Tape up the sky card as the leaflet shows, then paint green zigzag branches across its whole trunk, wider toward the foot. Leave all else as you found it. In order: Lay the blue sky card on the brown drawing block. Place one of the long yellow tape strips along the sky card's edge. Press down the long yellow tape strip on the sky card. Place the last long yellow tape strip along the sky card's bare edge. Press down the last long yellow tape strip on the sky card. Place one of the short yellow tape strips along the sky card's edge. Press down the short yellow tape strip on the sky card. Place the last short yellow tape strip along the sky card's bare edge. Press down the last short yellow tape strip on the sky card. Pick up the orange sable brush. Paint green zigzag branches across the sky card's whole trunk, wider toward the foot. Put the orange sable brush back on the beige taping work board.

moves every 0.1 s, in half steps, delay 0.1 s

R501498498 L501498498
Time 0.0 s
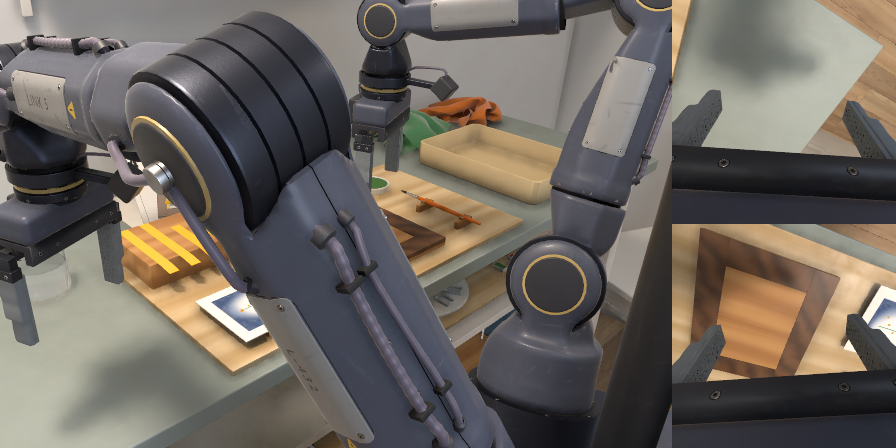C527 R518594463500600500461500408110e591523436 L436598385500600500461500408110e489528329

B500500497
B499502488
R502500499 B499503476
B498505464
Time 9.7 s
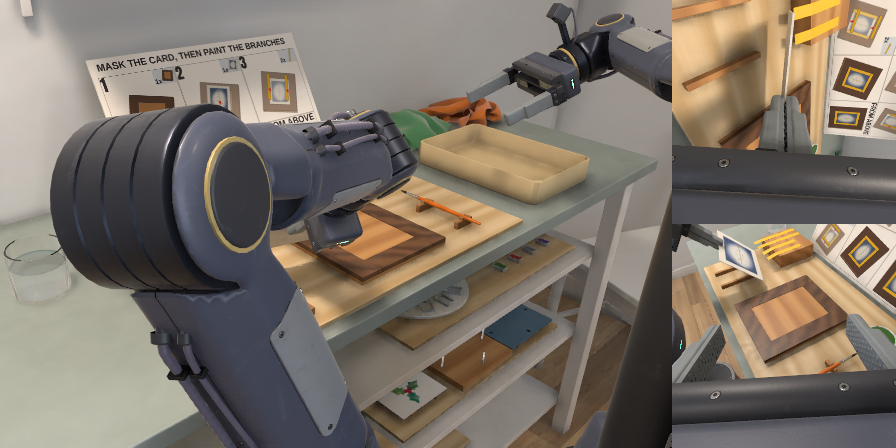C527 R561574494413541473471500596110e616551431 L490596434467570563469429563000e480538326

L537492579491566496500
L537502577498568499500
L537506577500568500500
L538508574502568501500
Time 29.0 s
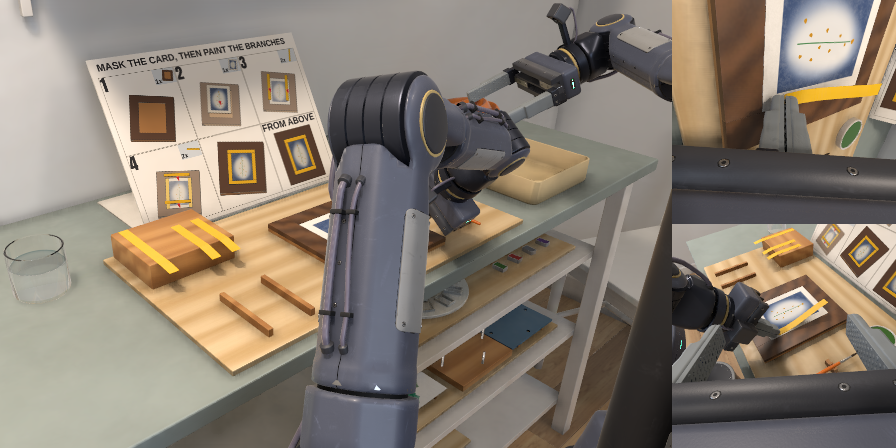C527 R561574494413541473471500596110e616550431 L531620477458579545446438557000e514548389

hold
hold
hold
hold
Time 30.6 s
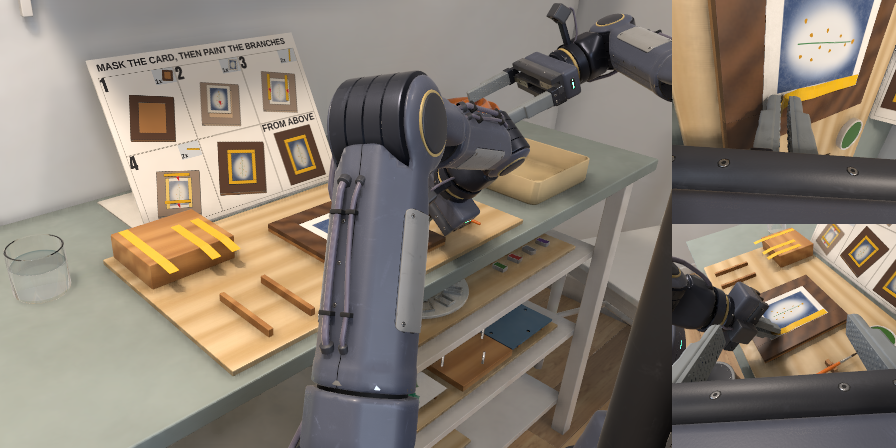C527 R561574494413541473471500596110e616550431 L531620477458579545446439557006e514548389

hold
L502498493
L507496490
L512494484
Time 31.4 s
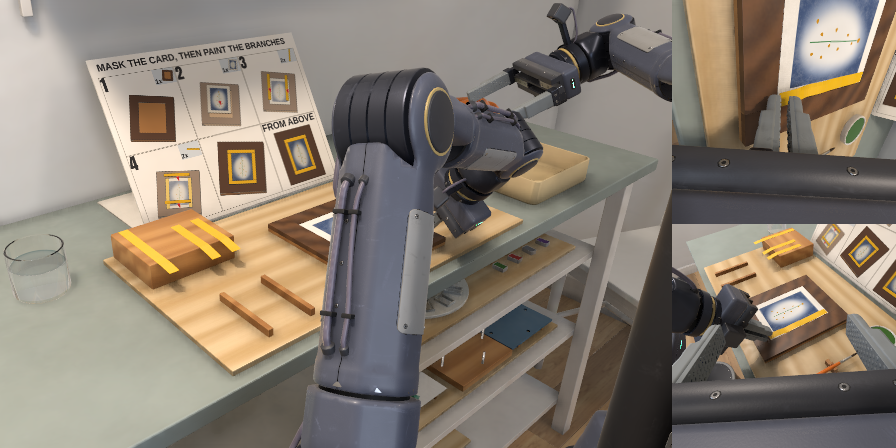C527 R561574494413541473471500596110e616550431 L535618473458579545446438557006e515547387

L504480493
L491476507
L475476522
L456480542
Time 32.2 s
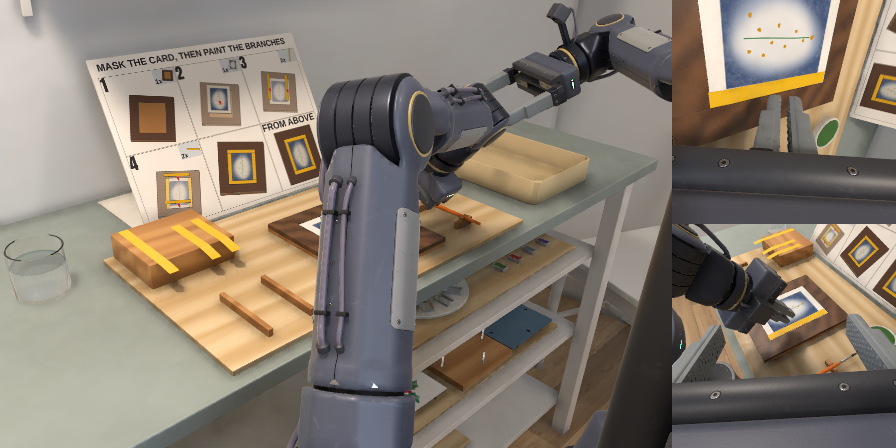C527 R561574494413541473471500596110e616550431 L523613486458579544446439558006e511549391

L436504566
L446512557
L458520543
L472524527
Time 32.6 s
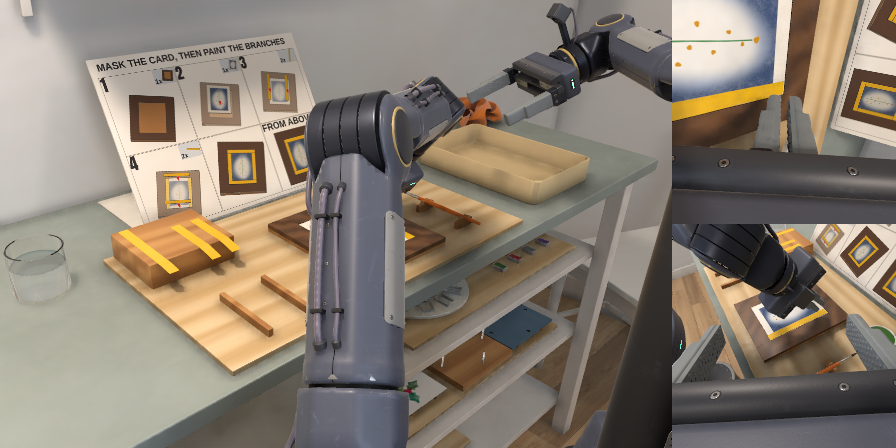C527 R561574494413541473471500596110e616550431 L511615498458579544446439558006e508556399

L485522513
L493516504
L498510499
hold
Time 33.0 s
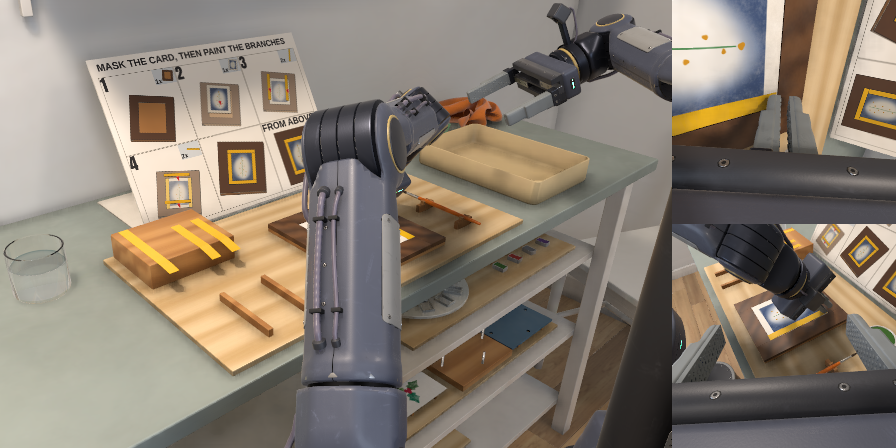C527 R561574494413541473471500596110e616550431 L508619501458579545446439557006e507559402

hold
L499498498
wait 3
L499500498
hold
L501502496
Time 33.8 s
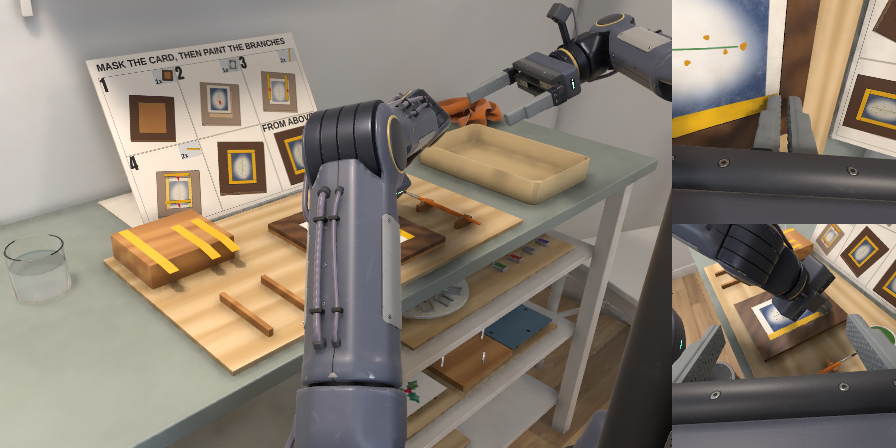C527 R561574494413541473471500596110e616550431 L508620501458579545446439557006e507559402

L505502490
L513502482
L526502468
L537500456
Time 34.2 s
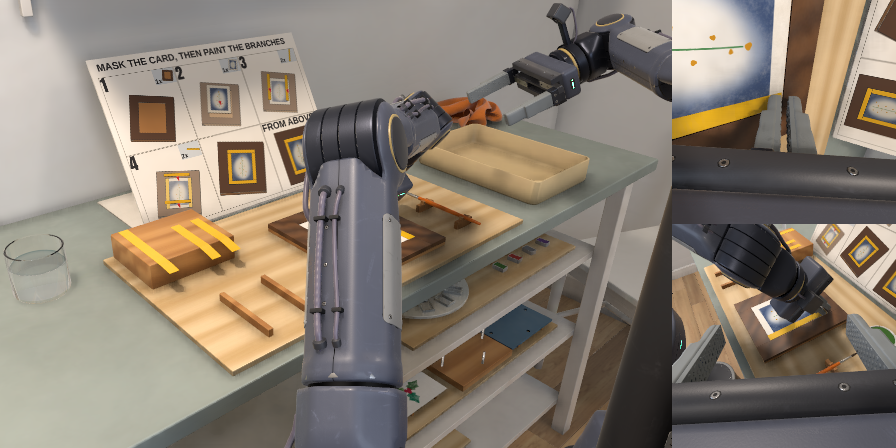C527 R561574494413541473471500596110e616550431 L509620500458579545446438557005e507558401

L542500451
L544502450
L543500452
L543500452
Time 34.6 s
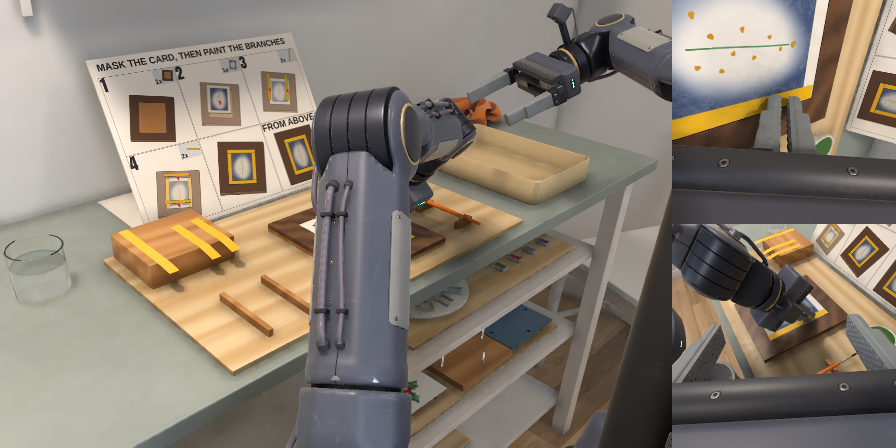C527 R562574494413541473471500596110e616550431 L517620492458578546446438557005e510554396

L541500453
L539500454
L539500454
L537500456
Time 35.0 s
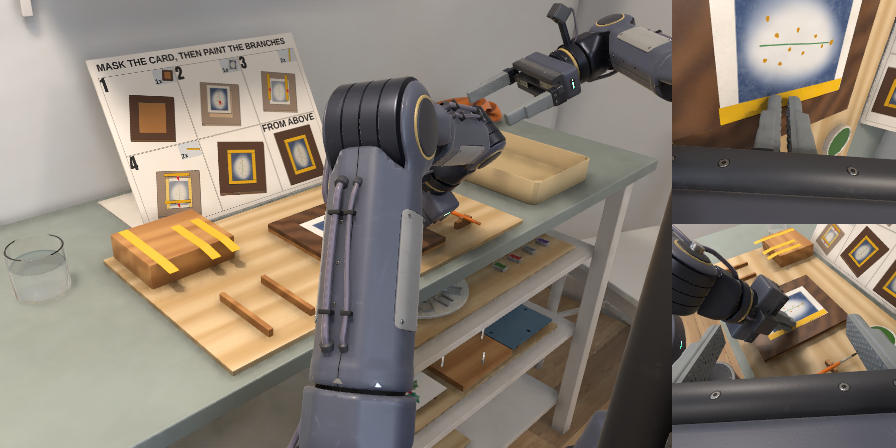C527 R561574494413541473471500596110e616550431 L525620483458578545446438557005e513550392

L525500470
hold
hold
hold
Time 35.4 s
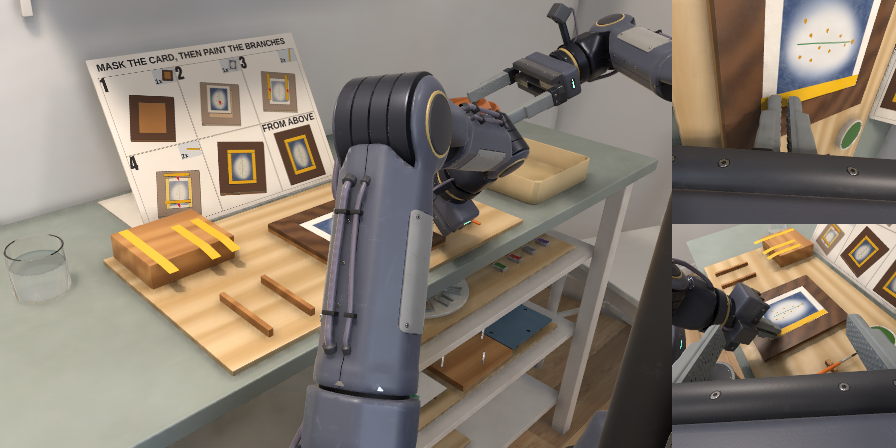C527 R561574494413541473471500596110e616550431 L531620477458579545446438557005e515548389

L498480494499500498525
L494460487
L470440473
L440440457
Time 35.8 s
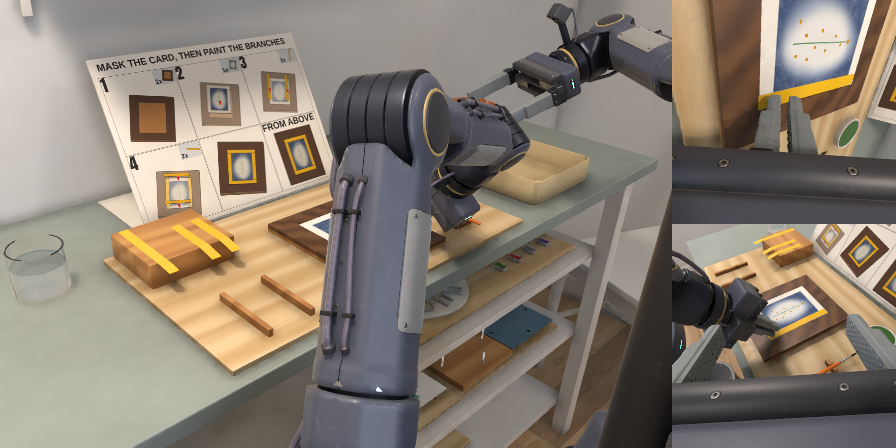C527 R562574494413541473471500596110e616550431 L531617477458579545446439557008e514547387

L414456446500500500500
L400478441
L393492439
L391494440
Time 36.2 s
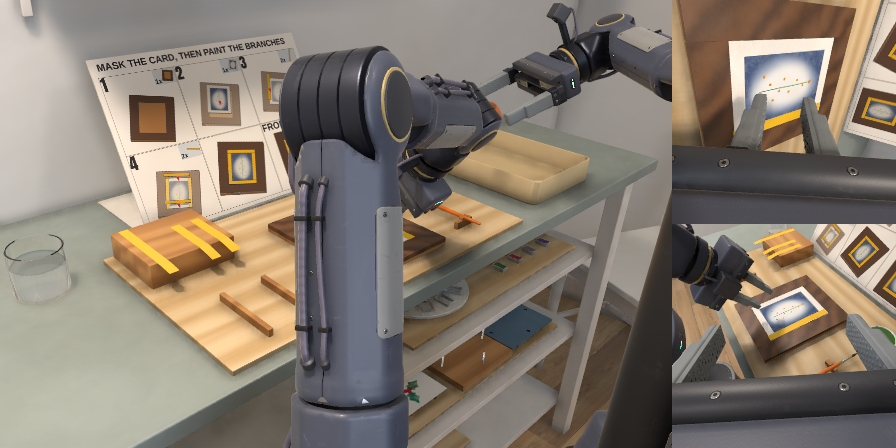C527 R561574494413541473471500596110e616550431 L515608467459579545446439558031e502540375

L393492439
L393492437
L395492438
L393492439
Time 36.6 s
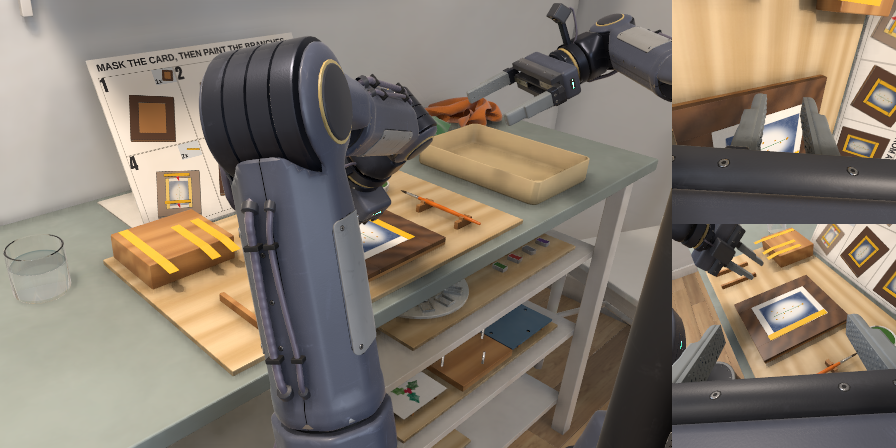C527 R561574494413541473471500596110e616551431 L494607455459579545446439558031e490536359

L393492439
L394496441502500501500
L393508445509500510500
L394520449518498518500
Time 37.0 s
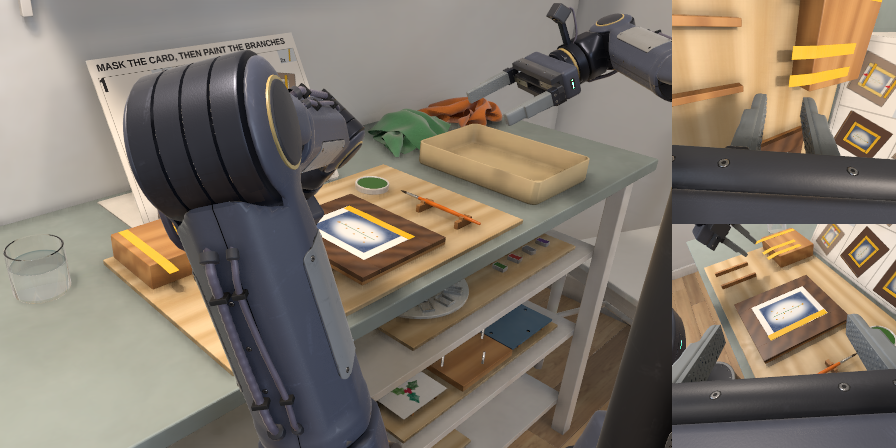C527 R561574494413541473471500596110e616551431 L472606442459579546446438557031e482536342

L417532463523498523500
L437536476526500526500
L456536485526500524500
L470528488520500519500
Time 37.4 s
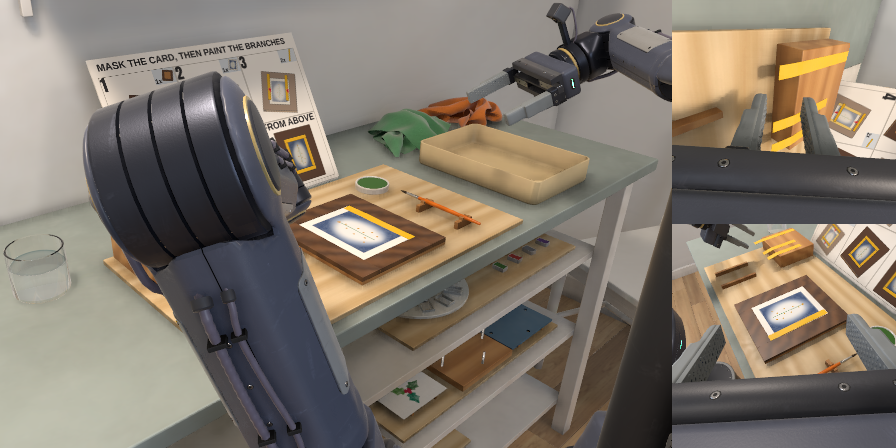C527 R561574494413541473471500596110e616551431 L454612435447564556456423547031e481537333

L483516492513500511500
L493506496
L498498499502500501500
L499498498
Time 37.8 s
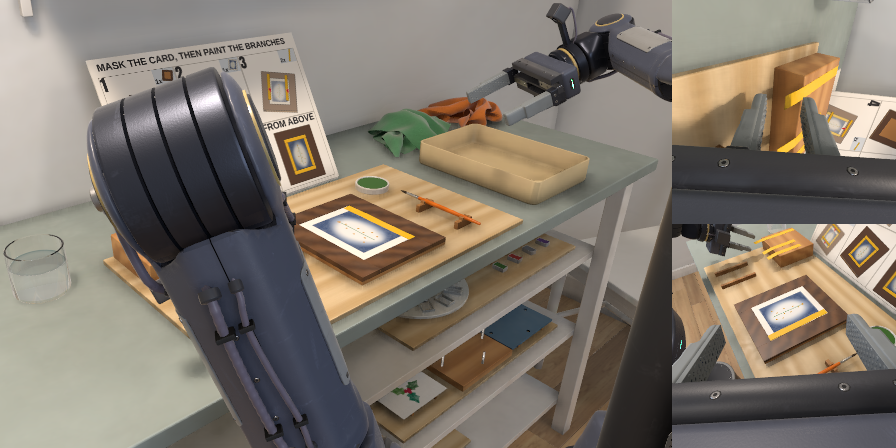C527 R561574494413541473471500596110e616551431 L450616433443554562463416539031e480537335

hold
hold
L497500503
L491500513
L486500516
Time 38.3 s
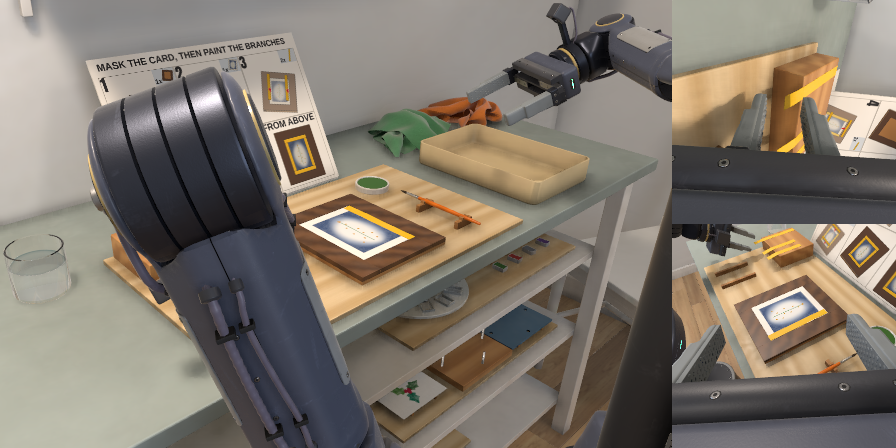C527 R561574494413541473471500596110e616551431 L449616434442553562463415539031e480537335

L484498517
L487498512
L492498509
hold
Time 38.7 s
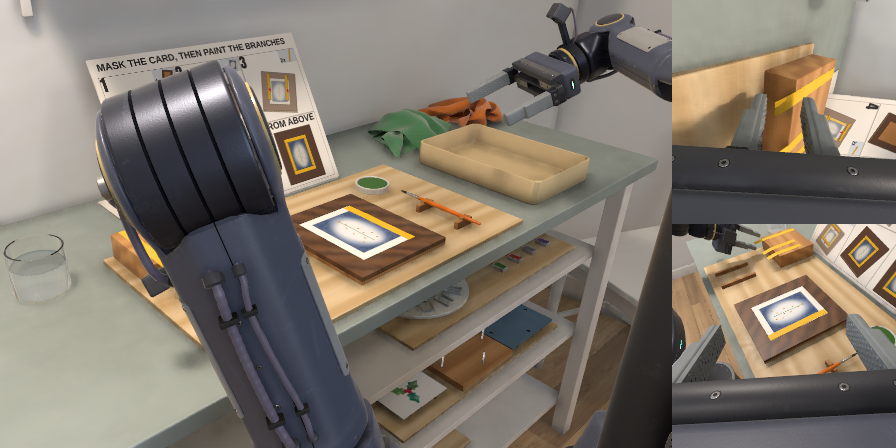C527 R561574494413541473471500596110e616551431 L446616437442553562463415539031e480537339

hold
L499498498500500500470
hold
hold
hold
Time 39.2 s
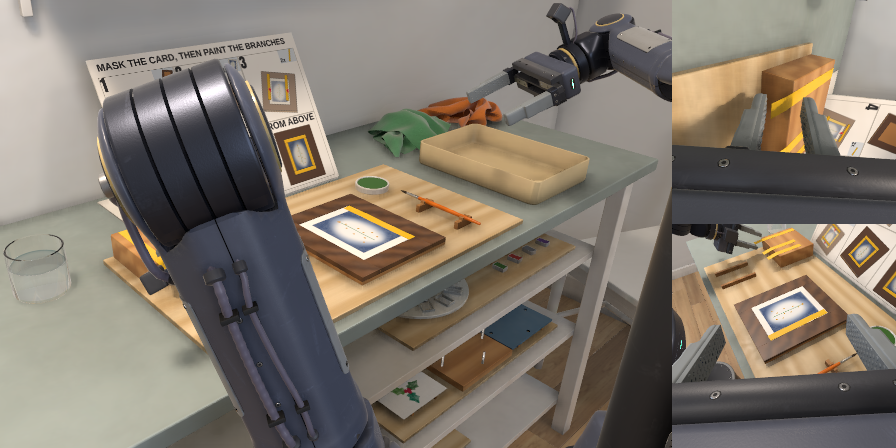C527 R561574494413541473471500596110e616551431 L446616438442553562463415539031e480537339

hold
hold
hold
hold
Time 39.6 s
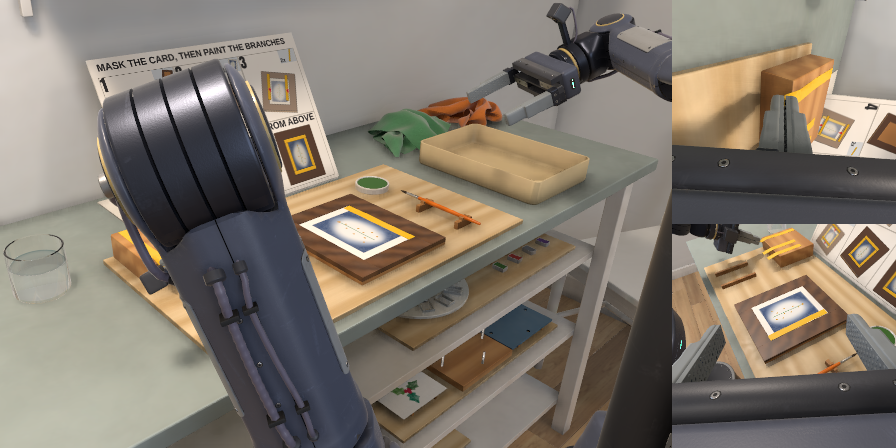C527 R561574494413541473471500596110e616551431 L446616438442553562463415539000e480537339

hold
L498492499497500497500
L496482501491500492500
L491470505486500487500
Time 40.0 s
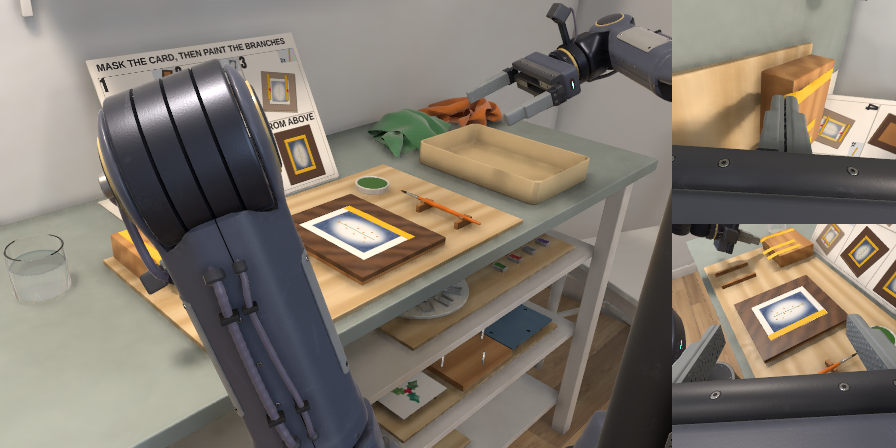C527 R561574494413541473471500596110e616551431 L446616438443554561463416539000e480537339

L488460508480500483500
L486454510477500479500
L489446513475500478500
L488442516475500478500
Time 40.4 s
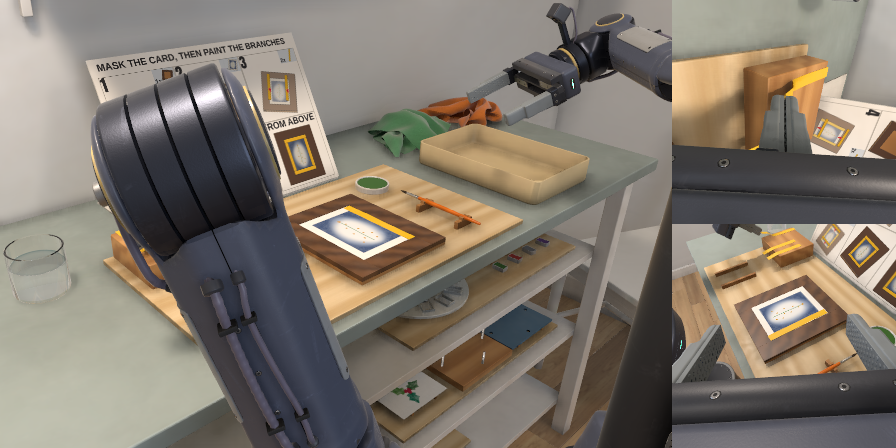C527 R561574494413541473471500596110e616550431 L443608440449567554454426549000e480537337

L488436516482502482500
L488440516
L491456511
L493476506
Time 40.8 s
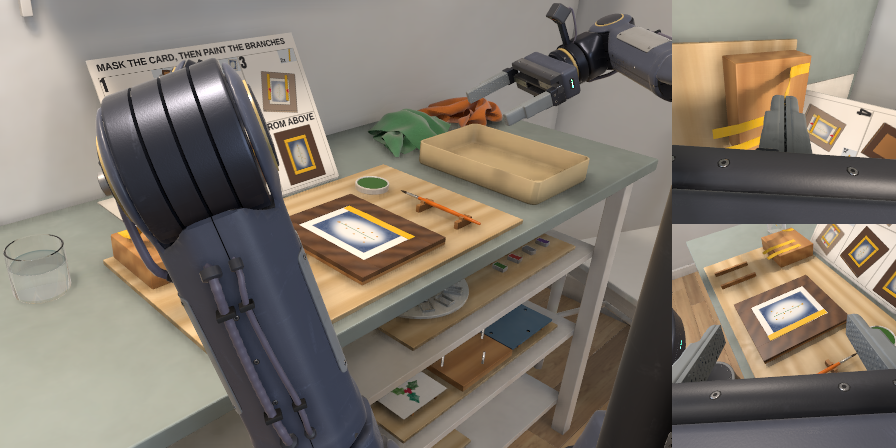C527 R561574494413541473471500596110e616550431 L441596443458579545446439558000e480537340

L496488501
L496490501
L496490501
L497490503
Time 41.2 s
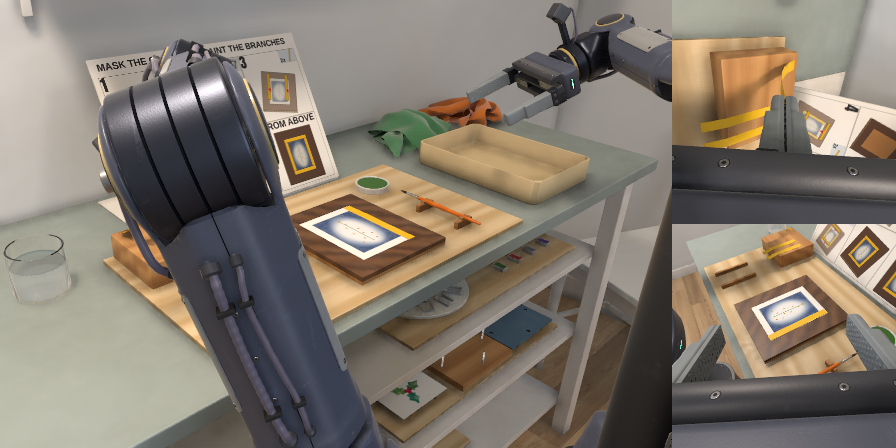C527 R561574494413541473471500596110e616550431 L440592444458579545446439558000e480537341

L495486504
L493482504
L490480507
L487478512
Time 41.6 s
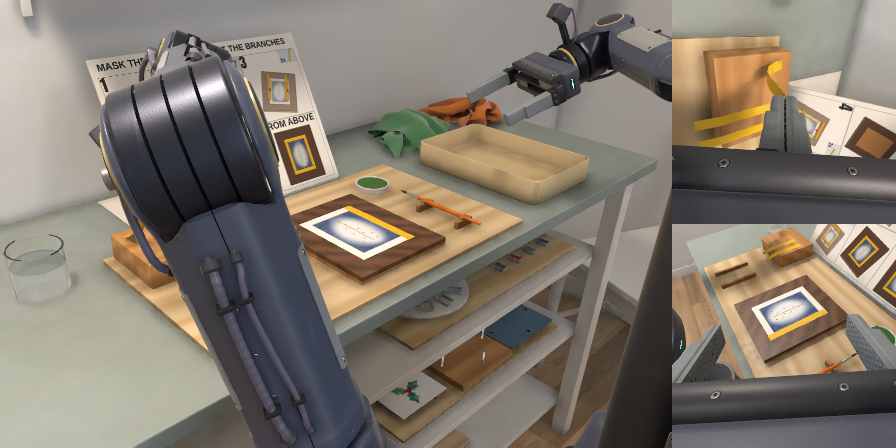C527 R561574494413541473471500596110e616550431 L439590445458579545446438558000e479537342

L484476517
L481472520
L479470521
L477470521
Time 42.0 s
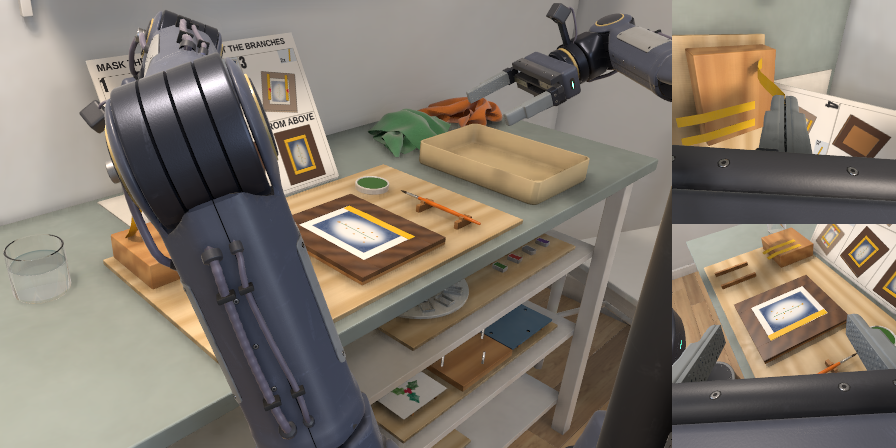C527 R561574494413541473471500596110e616550431 L435585449458579545446439558000e479537346

L480470518
L487472514
L500480508
L516492506
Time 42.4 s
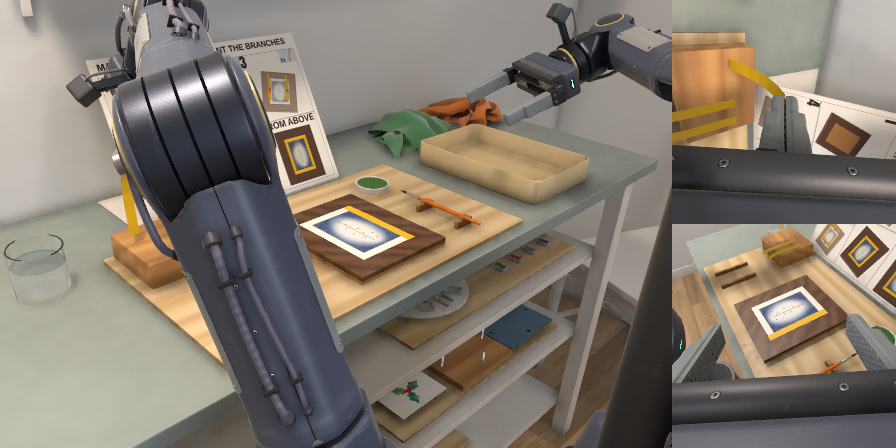C527 R561574494413541473471500596110e616550431 L432579453458579545446439558000e478538351

L531498508
L541498513
L547498518
L555500524
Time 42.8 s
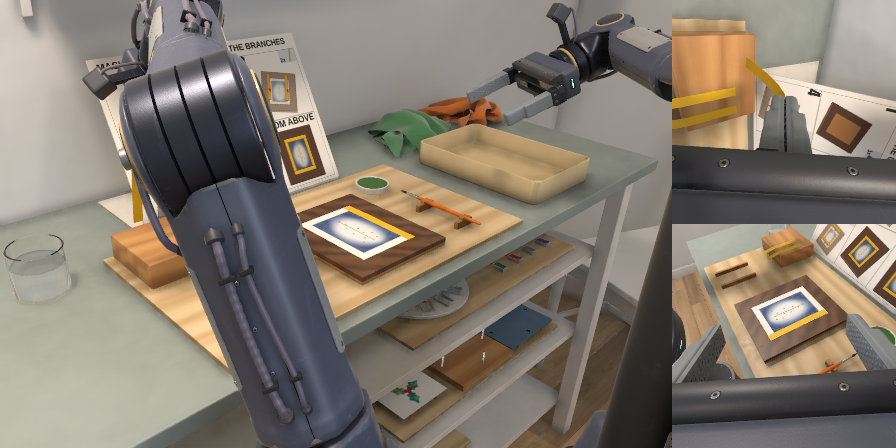C527 R561574494413541473471500596110e616550431 L437578455458579545446438558000e479538352

L558500527
L559500531
L562498536
L565502540
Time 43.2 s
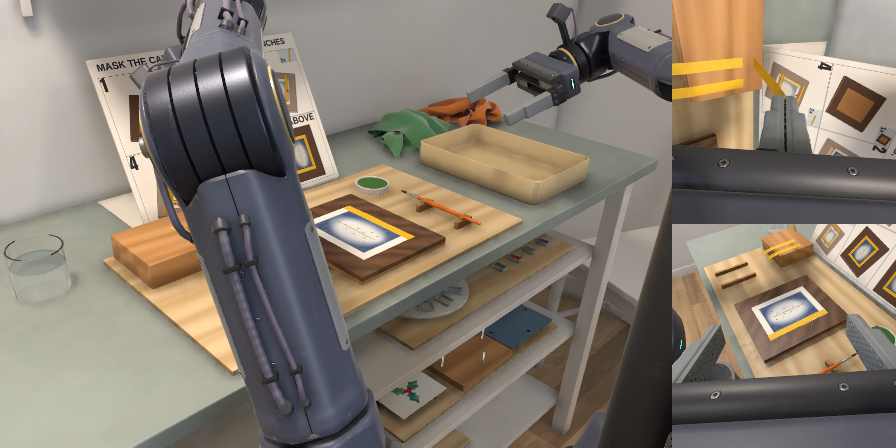C527 R561574494413541473471500596110e616550431 L448578461458579545446438558000e482538357

L565504540
L566508541
L566510541
L563512540
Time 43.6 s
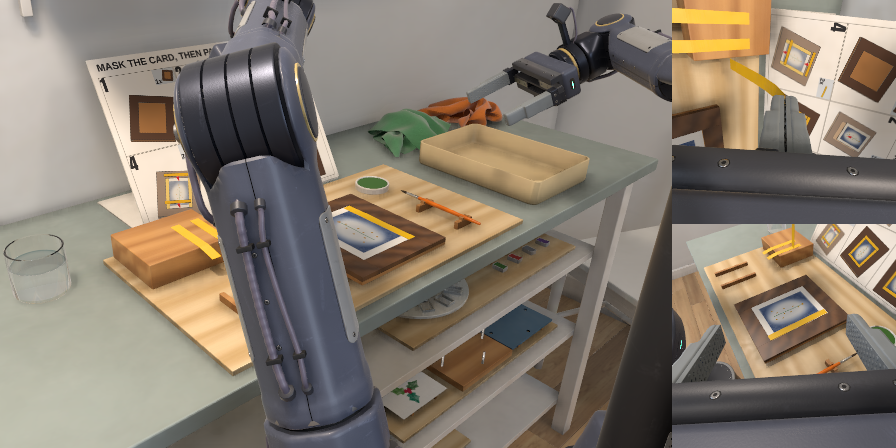C527 R561574494413541473471500596110e616550431 L462579470458579545446438558000e486539365

L561512539
L561512539
L558512535
L555512532
